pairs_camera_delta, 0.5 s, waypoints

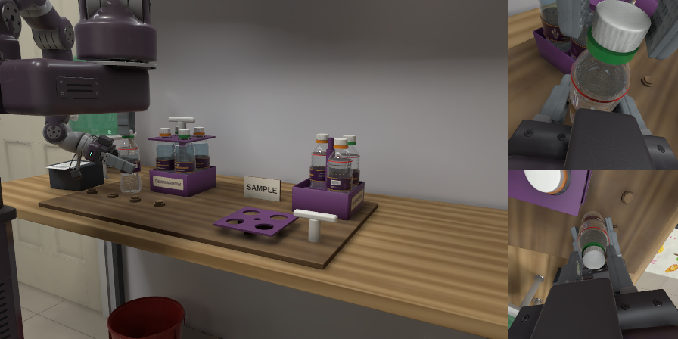R -362 -111 1157, 0 98 20, -3 19 -98, 38. L -353 -11 1178, 90 41 13, 6 19 -98, 59. Base. Camera 315, 0 -98 -20

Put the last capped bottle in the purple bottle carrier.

R: position x=+0 y=+0 z=+0 rotation rx=+0.2 ry=-17.3 rz=-3.4 grip=-10 | L: position x=+0 y=+0 z=+0 rotation rx=-0.1 ry=-0.1 rz=-0.1 grip=-3 | base forward=+0 left=+0 turn_left=+0.0
